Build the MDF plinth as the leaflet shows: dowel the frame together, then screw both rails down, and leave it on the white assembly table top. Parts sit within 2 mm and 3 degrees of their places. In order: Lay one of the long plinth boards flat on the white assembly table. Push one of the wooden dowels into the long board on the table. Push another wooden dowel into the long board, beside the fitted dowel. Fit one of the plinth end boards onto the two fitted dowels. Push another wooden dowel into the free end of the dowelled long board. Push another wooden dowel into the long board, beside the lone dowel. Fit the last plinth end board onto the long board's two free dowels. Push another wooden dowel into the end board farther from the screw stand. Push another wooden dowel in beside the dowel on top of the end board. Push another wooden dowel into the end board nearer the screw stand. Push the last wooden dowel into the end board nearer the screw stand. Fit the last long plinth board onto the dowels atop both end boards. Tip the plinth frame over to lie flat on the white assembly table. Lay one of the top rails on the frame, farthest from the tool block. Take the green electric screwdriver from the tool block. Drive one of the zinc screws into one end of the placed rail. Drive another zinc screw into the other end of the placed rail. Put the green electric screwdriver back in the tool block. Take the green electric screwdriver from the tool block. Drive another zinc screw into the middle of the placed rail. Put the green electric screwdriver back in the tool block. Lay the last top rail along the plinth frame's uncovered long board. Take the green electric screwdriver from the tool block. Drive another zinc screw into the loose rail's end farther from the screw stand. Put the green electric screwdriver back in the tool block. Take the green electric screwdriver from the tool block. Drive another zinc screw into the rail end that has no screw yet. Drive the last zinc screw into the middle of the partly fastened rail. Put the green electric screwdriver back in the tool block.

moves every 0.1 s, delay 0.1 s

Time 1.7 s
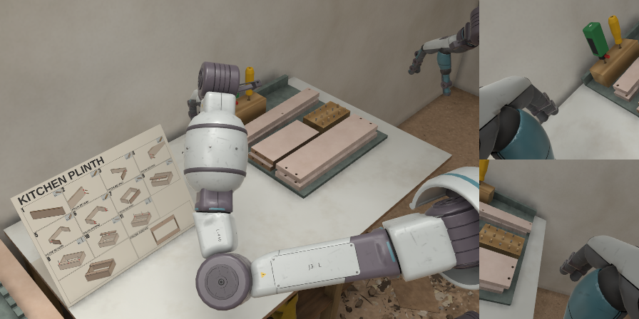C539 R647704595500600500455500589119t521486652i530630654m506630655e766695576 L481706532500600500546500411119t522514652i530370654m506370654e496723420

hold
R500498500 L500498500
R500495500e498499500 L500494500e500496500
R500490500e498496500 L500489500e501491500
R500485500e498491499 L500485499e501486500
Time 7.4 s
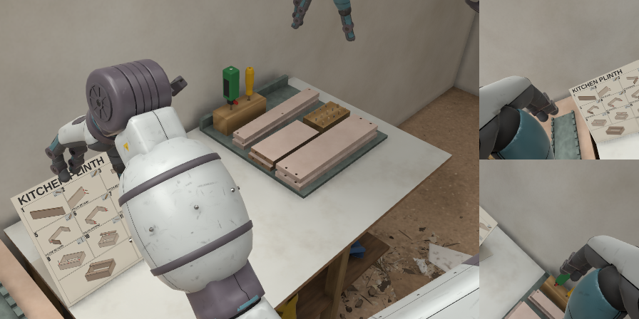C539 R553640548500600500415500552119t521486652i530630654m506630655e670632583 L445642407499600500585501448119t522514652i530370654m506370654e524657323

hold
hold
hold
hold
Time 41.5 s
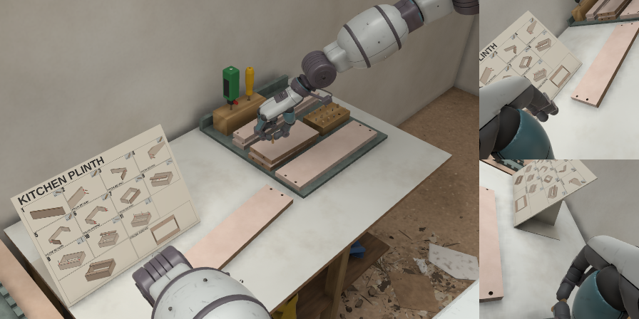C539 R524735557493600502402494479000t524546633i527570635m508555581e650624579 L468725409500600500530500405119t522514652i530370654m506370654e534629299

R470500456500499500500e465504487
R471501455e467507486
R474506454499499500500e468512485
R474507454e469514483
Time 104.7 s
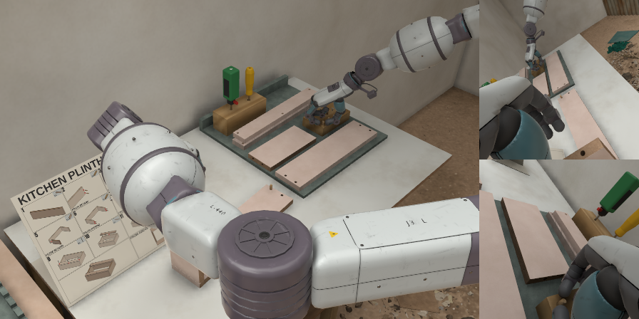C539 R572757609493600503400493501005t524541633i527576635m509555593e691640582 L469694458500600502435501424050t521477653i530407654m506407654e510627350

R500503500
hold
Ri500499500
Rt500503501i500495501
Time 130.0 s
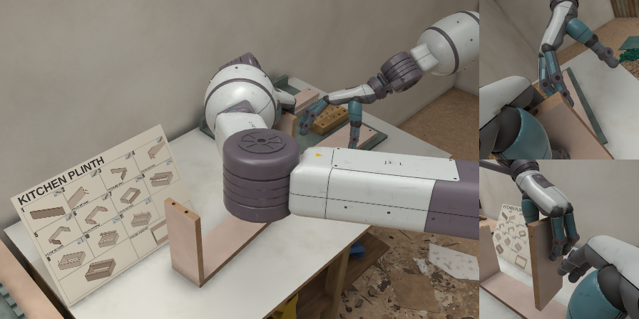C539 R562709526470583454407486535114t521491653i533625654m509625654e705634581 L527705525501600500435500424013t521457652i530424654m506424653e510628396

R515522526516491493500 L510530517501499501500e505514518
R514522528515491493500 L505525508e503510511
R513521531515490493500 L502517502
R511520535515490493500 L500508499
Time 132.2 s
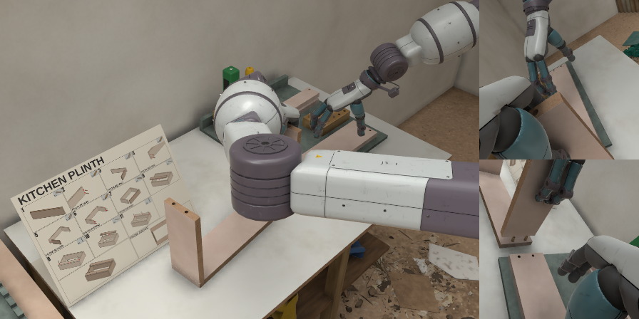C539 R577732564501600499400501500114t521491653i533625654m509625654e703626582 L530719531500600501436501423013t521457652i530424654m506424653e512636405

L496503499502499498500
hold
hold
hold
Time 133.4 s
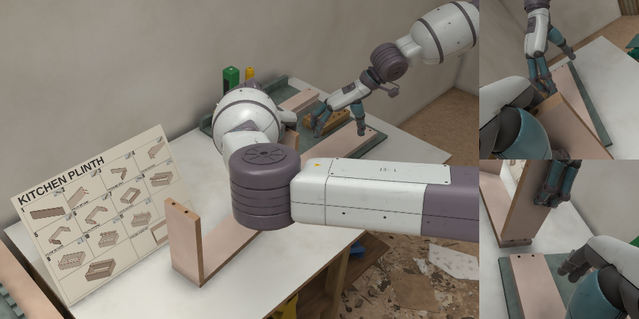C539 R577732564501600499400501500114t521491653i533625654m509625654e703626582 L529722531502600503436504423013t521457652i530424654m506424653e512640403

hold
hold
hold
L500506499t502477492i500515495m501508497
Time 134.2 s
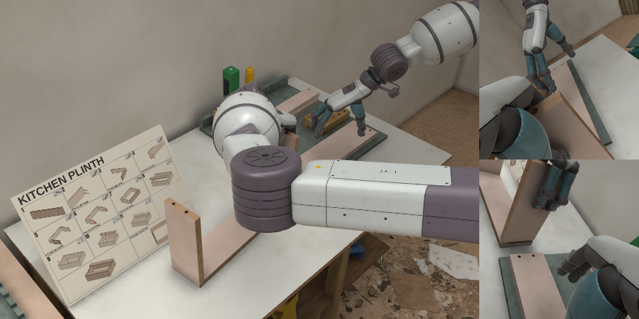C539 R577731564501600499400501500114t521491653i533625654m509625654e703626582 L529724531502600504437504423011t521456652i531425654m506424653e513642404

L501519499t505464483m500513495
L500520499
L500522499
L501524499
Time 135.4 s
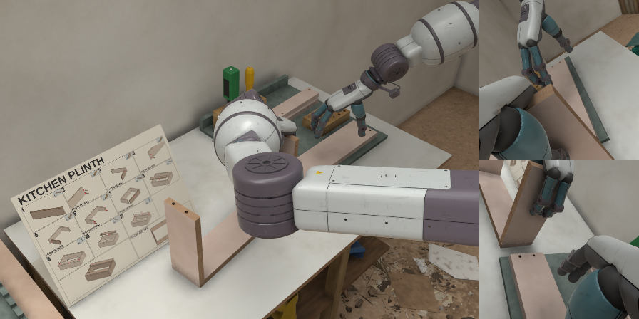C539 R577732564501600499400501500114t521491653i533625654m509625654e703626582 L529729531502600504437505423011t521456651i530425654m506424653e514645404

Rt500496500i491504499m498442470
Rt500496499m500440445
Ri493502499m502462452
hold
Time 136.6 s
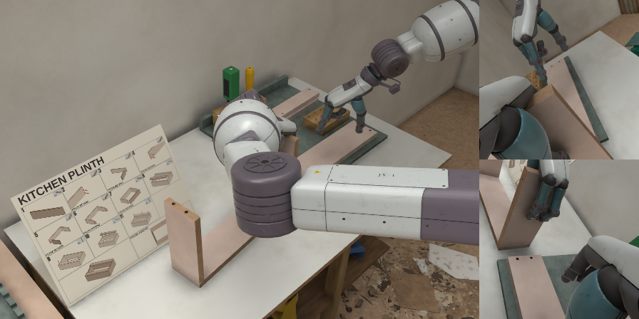C539 R577728565500600499400500500065t522500653i521616656m508554594e705625582 L530729531502600503436504423016t520459652i530424654m506423653e513645404

R504490516500499501500t500510499i500494499 L500463499t500500499i500498500m500498500e496478495
R505494520500499501500t500510494i500492500 L501454500t500506500i500494500m500494500e496474495
R505497523500498501500t502511487i500491497 L501450500t501513500i500489500m500489500e497472495
R503498526t502511483i501489491 L500448500t501515501i500487500m500487500e497472495
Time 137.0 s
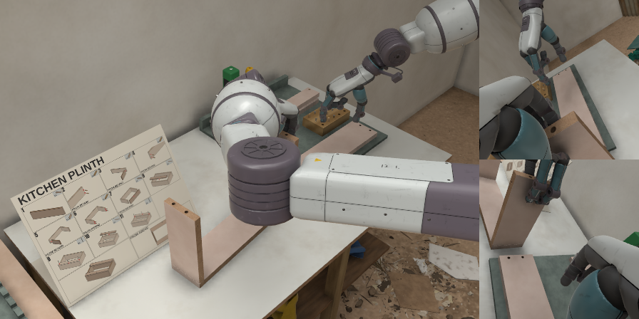C539 R578723572499600500400499498046t522514650i521607655m508554594e709624581 L530712530502600504437504423022t520462652i530419654m506419653e512636402

R501500526501499500500t502506488i502490486 L498449498t501513501i500489500m500489501e498473494
R501503524501499500500t501506492i503491484 L491466483500498499500i500494500m500495501e496482479
R499503524t500507496i502491489 L479483465502496499500e493491460
R498507523500499500500t500510498i502491495 L473498453503493498500e493501446
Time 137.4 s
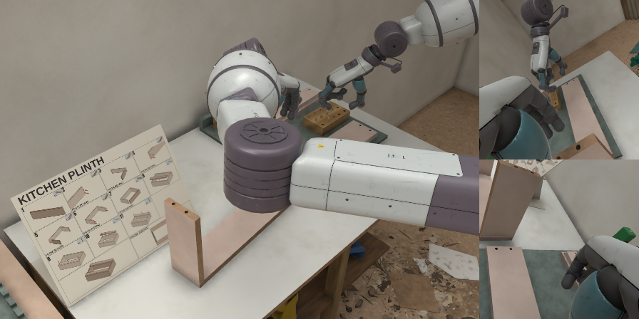C539 R579723584498600501400498496029t524524635i524593638m508554594e710623580 L527693526501600505438505422049t521476653i530407654m506407654e510624397

R496508522501498500500t500509499i501490499 L471500450504490498500e496503441
R495509523t500505500i501490500 L471499451504488498500e499502439
R497512523501499500500t500503500i500495500 L472501452504488498500e502503441
R498515523t500504500i501495500 L473503453504489498500e505505443
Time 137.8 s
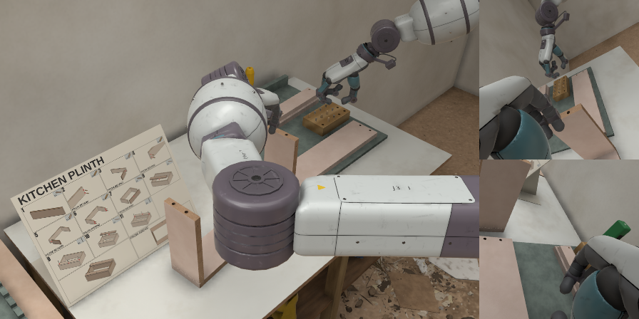C539 R577726593498600501400498494014t524534633i526581636m508554593e707624581 L514692505503599511451511413050t521477653i530407654m506407655e508624372

R495512523500499501500t500506500i500496500 L472499454504489499500e509502445
R496515520500498501500t501499498i501494498m500500498 L471501453503490499500e511504449
R497516520501498500500t500497500i500499500m500500499 L471503453502491498500e512506453
R498516520501497501500t500499500i500499500 L470502453502492498500e513505456
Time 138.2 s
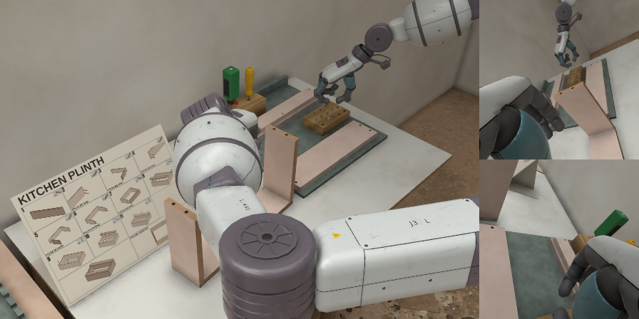C539 R576732603497600501400497492008t524537633i526576635m508554592e702627582 L501692485502598518466517408050t521477653i530407654m506407655e510625347

R499516520501496502500t500503501 L470501454503493499500e515504457
R502519518500494502500t500504500 L471501455502493499500e515505461
R503519516500493503500t500505498i501495498 L471501454502493499500e516504464
R504520512501495502500t500500499i500499500 L470502454502493500500e517504466
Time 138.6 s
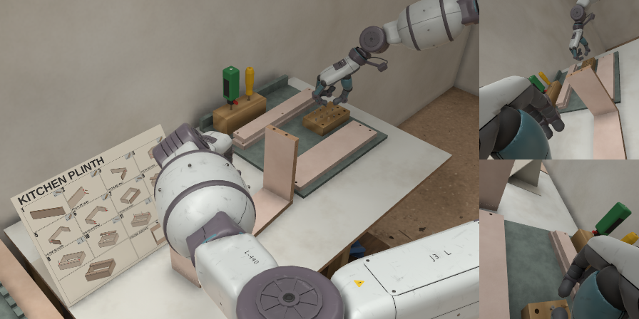C539 R576739611494600501401495484007t524538633i526576635m508554592e698633582 L488692465502598522477521405050t521477653i530407654m506407655e516628328

R502518507501498501500t500500499 L470501454503493500500e517504468
R501517502t500500501i500503501 L470502454503492499500e517504470
R501516499i500502500 L470502454504491499500e518504471
R500510500 L469499454505489499500e519503471
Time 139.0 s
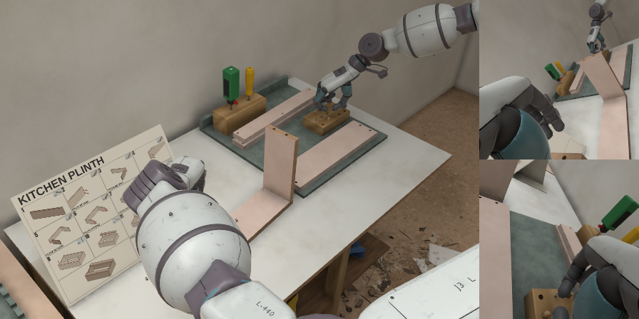C539 R577747614493600502402493481006t524539633i527576635m508554592e695638582 L474693445500596527488526404050t521477653i530407654m506407655e524629314

R501508500t500501500 L470500454506488499500e520503472
R501506500 L472502456506487499500e520504474
L472498458507487499500e519502476
L478501466505489499500
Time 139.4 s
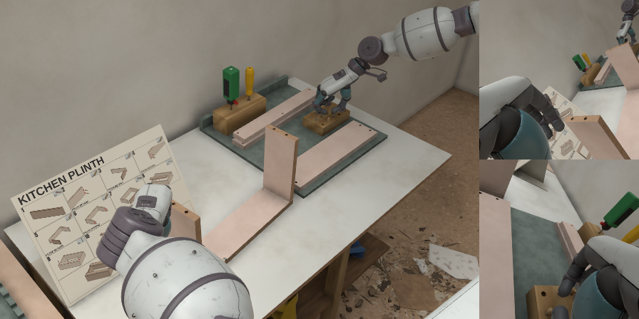C539 R577749614492600502402493481005t524540633i527577635m508554592e695640582 L460691426496594535506535407050t521477653i530406654m506407655e532631301

L484502477503492499500
L491498489502496500500
hold
L500502500
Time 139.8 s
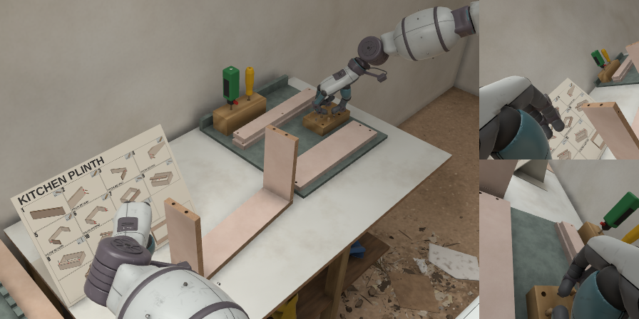C539 R577749614493600502402493481005t524540633i527577635m508554592e695640582 L454692418493592539515540410050t521477653i530406654m506407655e537631295

hold
hold
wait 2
L501502501
hold
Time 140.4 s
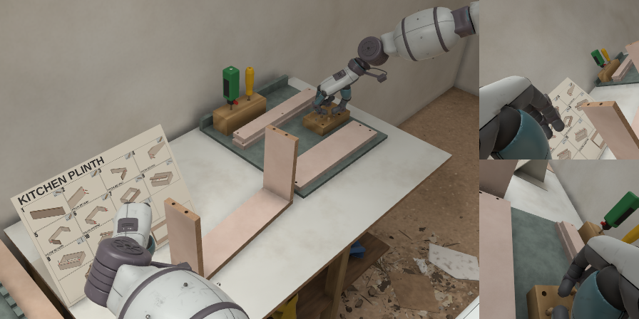C539 R577749614493600502402493481005t524540633i527577635m508554592e695640582 L454692418493592539515540409050t521477653i530406654m506407655e537631295

L500501500
hold
hold
R500507500499499501500
R501513500498499501500
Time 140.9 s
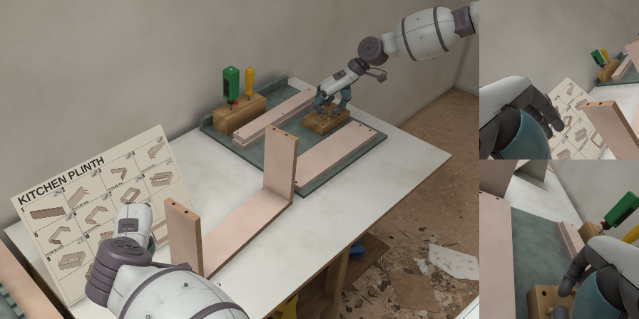C539 R577749614492600502402493481005t524540633i527577635m508554592e695640582 L454692418493592539515540409050t521477653i530406654m506407655e537632295

R501516500
R499512500501500500500
R499510499
R500509499
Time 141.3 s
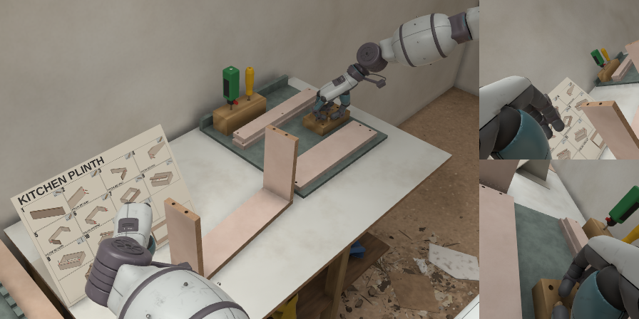C539 R577755614492600501402492480005t524540633i527577635m508554592e693644582 L454692418493592539515540409050t521477653i530406654m506407655e537632295

R501506500
hold
hold
hold
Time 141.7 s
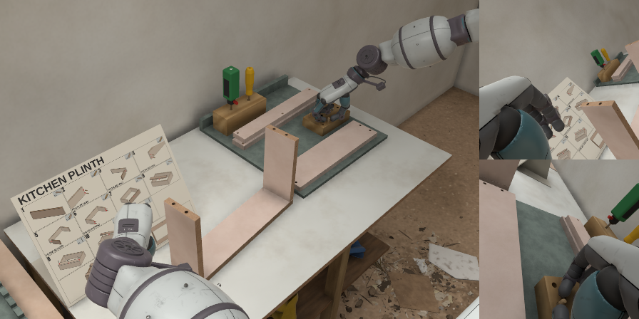C539 R577757614492600501402492480004t524541632i527577635m508554592e692645581 L454692417493592539515540409050t521477653i530406654m506407655e537632295

Rt500501501i500498500
R500502500t499503501i500496500
Ri500496500
R500503500t500503501i501496501
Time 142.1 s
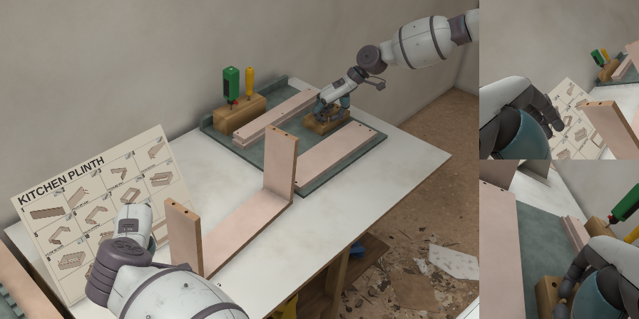C539 R577757614492600501402493480001t524543633i527574635m508554592e692645581 L454692418493592539515540409050t521477653i530406654m506407655e537632296

Rt500503501i500496501
Ri500496501
R500503500t500503500i500495500
Rt500500499i500499499
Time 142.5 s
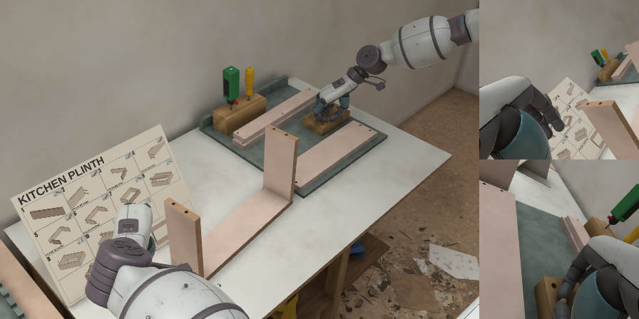C539 R577757614492600501402492480000t524545633i527570636m508554592e692645581 L454692417493592539515540409050t521477653i530406654m506407655e537632295

Rt501503498i501497498m500500497
Rt501505497i501495497m501500496
hold
Rt501505498i501495498m500500496
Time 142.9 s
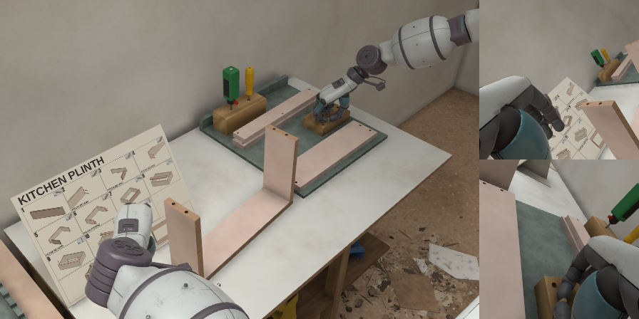C539 R577757614492600501402492480000t524546632i528569634m509554589e692645581 L454692418493592539515540409050t521477653i530406654m506407655e536632296

Ri501495498m500500496
Rm500500496
Rt501505498m500500496
R500500500
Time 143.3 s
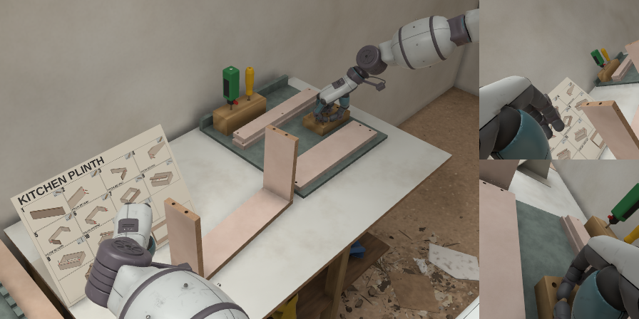C539 R577757614492600501402492480000t524546632i528569634m509554585e692645581 L454692418493592539515540409050t521477653i530406654m506407655e537632295

R500496500m500500496
R500491500
R500488500t501504499i500497499m500501497
R501487499t501502500i500499500
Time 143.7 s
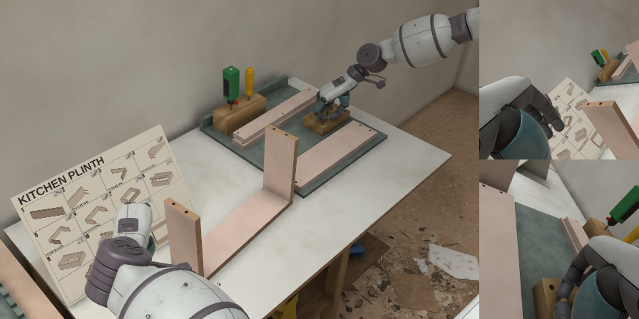C539 R577755614492600502402492480000t524546632i528569634m509554580e693644581 L454692418493592539515540409050t521477653i530406654m506407655e537632295

R500485499m500501500
R497479496
R492471487500499500500i500497499m500500502e504482502
R486466477e502479502
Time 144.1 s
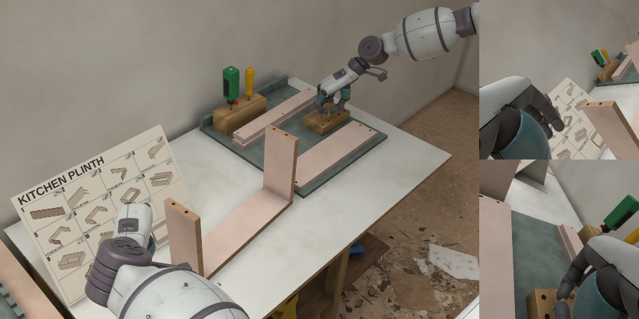C539 R576747612492600502402492480000t524546633i527570635m509555580e696641582 L454692418493592539515540409050t521477653i530406654m506407655e537632295

R480465468t500503499e499480502
R478470463499499499500e495482502
R477472461e491483502
R475473461t501504498i501496498m500500499e488482502
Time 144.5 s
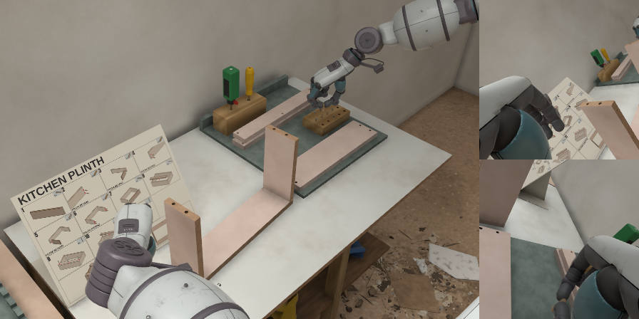C539 R567732598492600501403493479000t524546633i527569635m509555581e695632583 L454692417493592539515540409050t521477653i530406654m506407655e537632296

R475473460t501505498i501495498m500501498
R476475459
R476473460500499500500t501506497i501494497
R476474459i501495497m500500499e480482500
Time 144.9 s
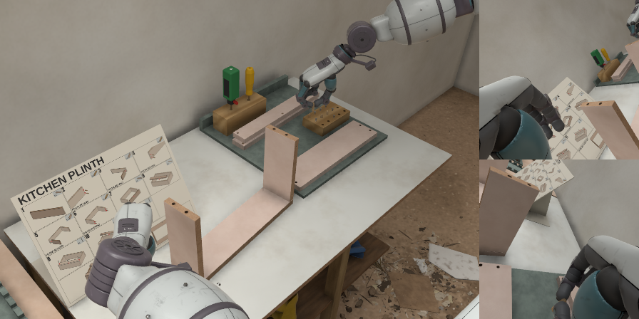C539 R556720581492600501403493478000t524546633i527569635m509556579e690625583 L454692418493592539515540409050t521477653i530406654m506407655e536632296

R477475459499499500500t501505498i501496498e478481499
R476474459
R477475459
R477475459500499500500t501504498i500497498
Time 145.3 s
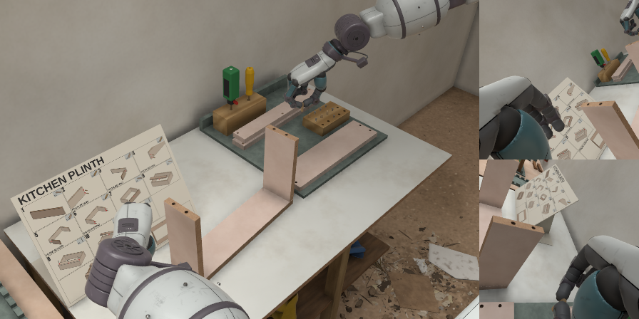C539 R545709563492600501403493477000t524546633i528569635m509556579e681617583 L454692418493592539515540409050t521477653i530406654m506407655e537631296

R476476459500498500500t501503499i500497499e471483496
R473478459i500498499
R471482458500499500500m500500501
R470487457m500499502e462489492
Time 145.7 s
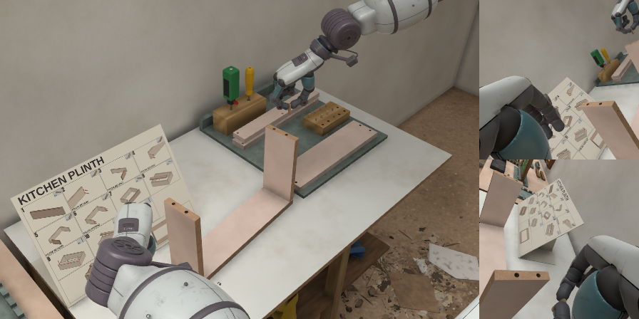C539 R534699546492600501403493476000t524546633i527569635m509556579e669610582 L454692418493592539515540409050t521477653i530406654m506407655e537631296

R469490457e459489490
R468490458e459492488
R468492458e458495486
R467493458e457495484
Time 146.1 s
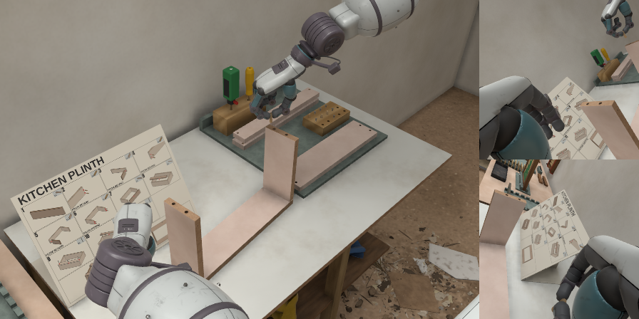C539 R520694527493600501403493475000t524546633i527569635m509555581e651606578 L454692418493592539515540409050t521477653i530406654m506407655e536632296

R467497458m500500501e457498482
R466495458e458498480
R466495459i501497498e458498478
R468499458t501504498i501496498m500501499e458501477
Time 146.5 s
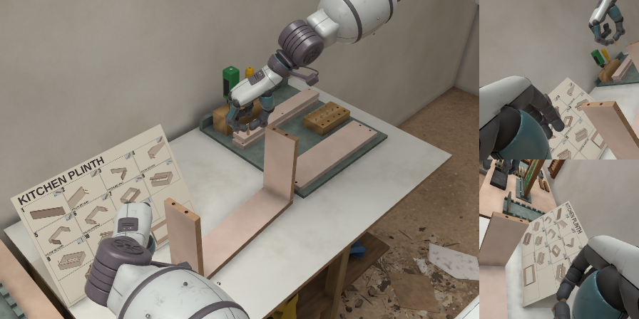C539 R505692509493600501403493475000t524546633i527569635m509555581e632604570 L454692418493592539515540409050t521477653i530406654m506407655e537631296

R467497458t501505498i501495498m500501498e460501475
R466496459t501504498i501496498e461501472
R466498459t501505498e461502470
R467500458i501495498m500500499e462504469
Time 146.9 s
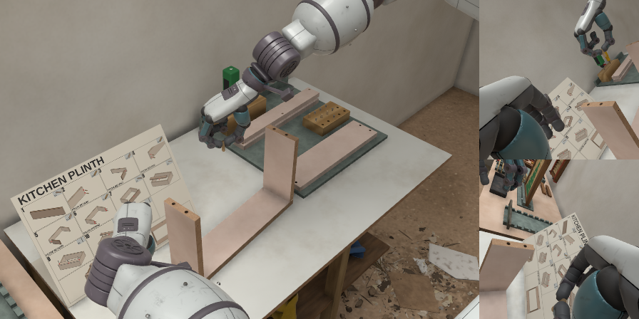C539 R490691492493600501403493475000t524546633i528569635m509556580e613604560 L454692418493592539515540409050t521477653i530406654m506407655e537631296

R466500458t501506497i500495497e463505467
R465499459i500494497e465504465
R466502459t501507497e466506463
R468505461e468509463
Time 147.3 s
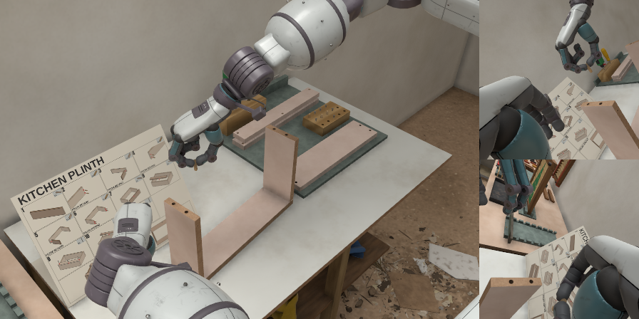C539 R474691474493600501403494475000t524546633i527569635m509556579e596606545 L454692418493592539515539409050t521477653i530406654m506407655e537631296

R470509464e472512465
R477514472
R488518486
R497517498t501506498i501495498
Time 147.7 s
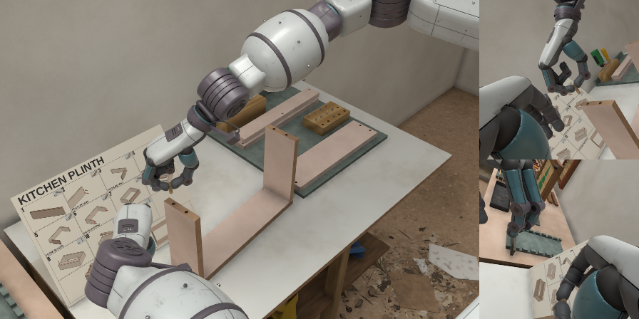C539 R463696459493600501403494475000t524546633i527569635m509556579e584611530 L454692417493592539515540409050t521477653i530406654m506407655e537632296

Rt501505498
R501502502t501503499i500497499
Rm500500501
hold
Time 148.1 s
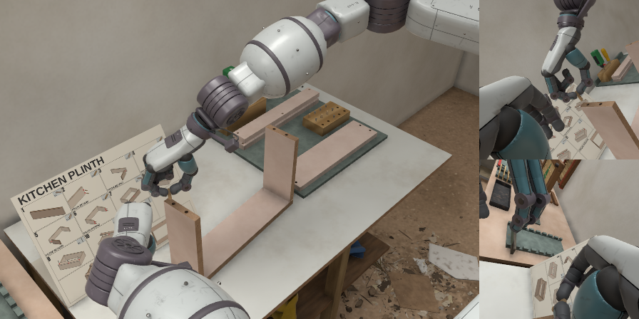C539 R463699460492600501403493475000t524546633i527569635m509556579e583614529 L454692418493592539515540409050t521477653i530406654m506407655e537631296

Rm500499502
hold
R501503502
R503505503
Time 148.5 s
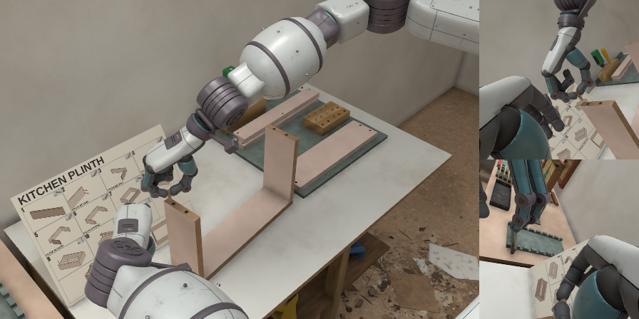C539 R462699460492600501403493475000t524546633i527569636m509555581e583614529 L454692418493592539515540409050t521477653i530406654m506407655e537632295

R503507503
R502507503
R503508502
R503508502e501500501 L500500500
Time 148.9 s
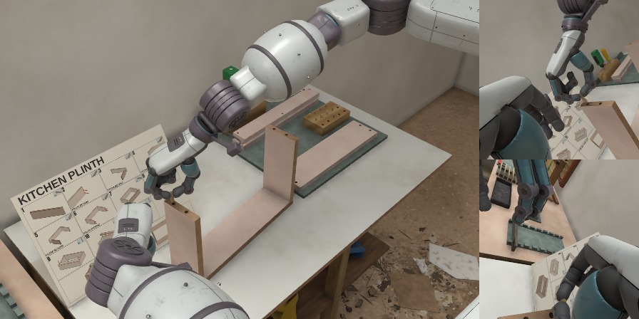C539 R464702461492600501403493475000t524546633i527569636m509555581e583615530 L454692418493592539515540409050t521477653i530406654m506407655e537632296

R501506502
R498503502
R497504501
R497504501
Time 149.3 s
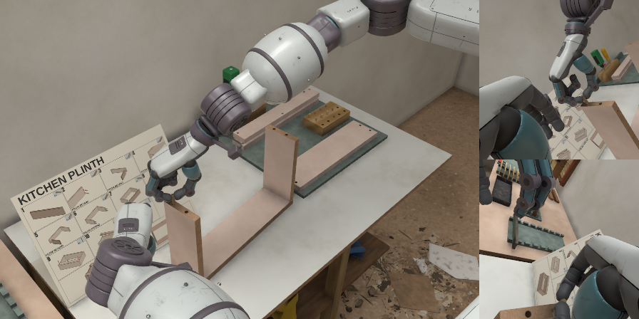C539 R464705462492600501403493475000t524546633i527569636m509555581e583616530 L454692418493592539515540409050t521477653i530406654m506407655e537631296

R499503500
R500503500
R500504500t501505498
R499505500t501506498i501496498m500501499
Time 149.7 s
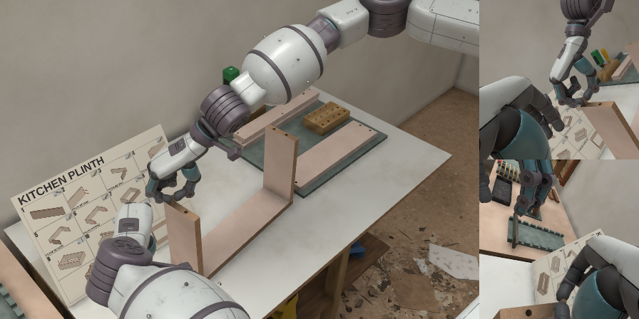C539 R464706462492600501403493475000t524545633i527569635m509555581e583617530 L455692418493592539515540409050t521477653i530406654m506407655e537631296

Rt501506497i501495497m500501498
Rt501507497
Ri501495498
hold
Rt501506498
Rt500502499i500498499
R499501500t500499500i499500500
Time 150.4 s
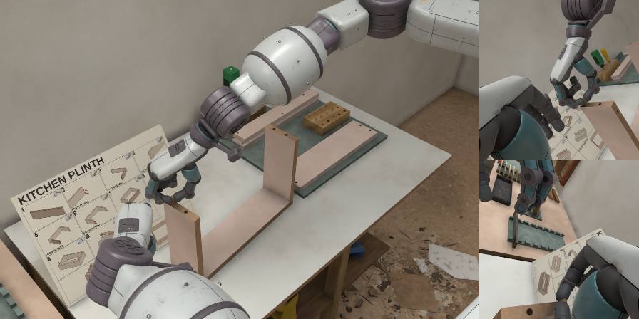C539 R464706462492600501403493475000t524545633i527568635m509556579e583618530 L455692418493592539515540409050t521477653i530406654m506407655e537631296

Ri500501500
R500500500t500499500i500501500
R500499500i500502500
R500496501t500498500i499503500
R500491500t500496500i499504500
R499487500
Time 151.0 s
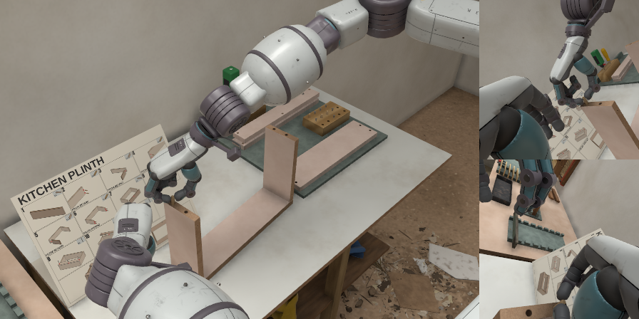C539 R464705462492600501403493475001t524543633i527571635m509556579e583617530 L454692418493592539515540409050t521477653i530406654m506407655e537631296

R495489498i500504500m500499505
R490494497t501500500i500503500m500500507
R490501497m500500507
R492506499m500500507
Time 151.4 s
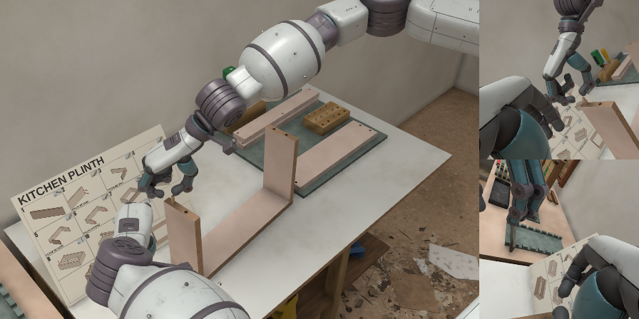C539 R461701461492600501403493475005t524540633i527576635m509555584e582616529 L455692418493592539515540409050t521477653i530406654m506407655e537631296

R496509500m500499506e496502495
R499510500m500499506e498502497
R500512500
R499514500
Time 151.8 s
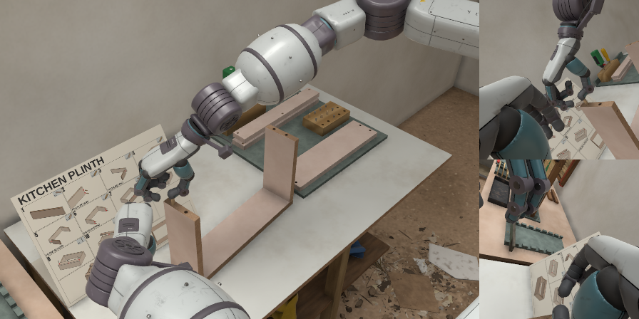C539 R460704461492600501403493475004t524541632i527576635m509554592e581617527 L455692418493592539515540409050t521477653i530406654m506407655e537631296

R499517500t500499502
R499518501t500499503
R499518501t500498504
R498519501
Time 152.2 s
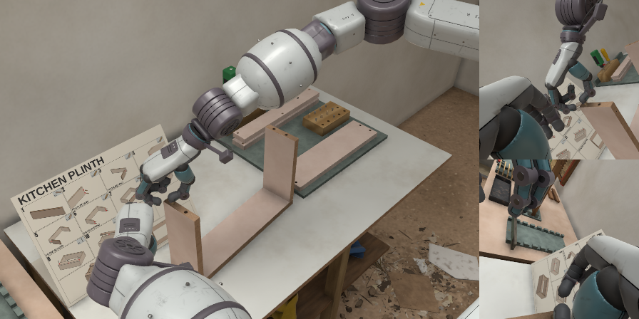C539 R460707461492600501403493475003t524542630i527576635m509554593e581619527 L455692418493592539515540409050t521477653i530406654m506407655e537631296

R497520501t500496506
hold
Rt501494507
R497519501t501494508
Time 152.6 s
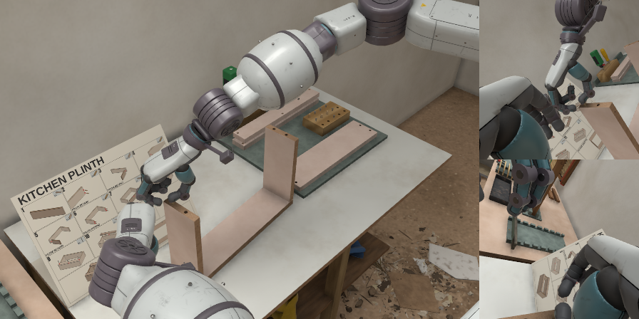C539 R460707461493600501403493475002t523543629i527576635m509554593e581620526 L456692417493592539515540409050t521477653i530406654m506407655e537632296

Rt501493508
R497521501t501493509
R496524501t502492510
R496525501t502491510
